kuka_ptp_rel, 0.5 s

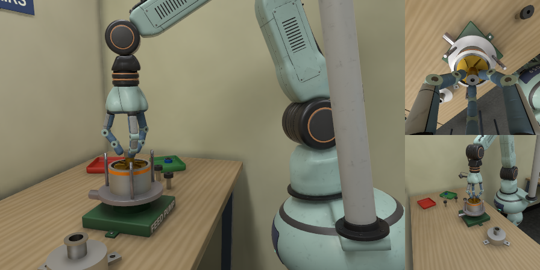R joints -22 5 108 -5 57 -168, 379 150 171, 0 0 -100, -98 -22 0, 27, tips 0 -22 146, 18 11 146, -19 10 146. Torso joints 165. Base. Camera 26 799 356, 25 -95 -20, -97 -26 0

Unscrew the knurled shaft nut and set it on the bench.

PTP_REL {A1 0.05, A2 -0.54, A3 -0.29, A4 0.24, A5 0.68, A6 56.25}
GRIP(34.7)
SET_thumb({thumb_x 0.0, thumb_y -1.2, thumb_z 0.3})
SET_index({index_x 1.2, index_y 0.6, index_z 0.3})
SET_middle({middle_x -1.1, middle_y 0.8, middle_z 0.3})
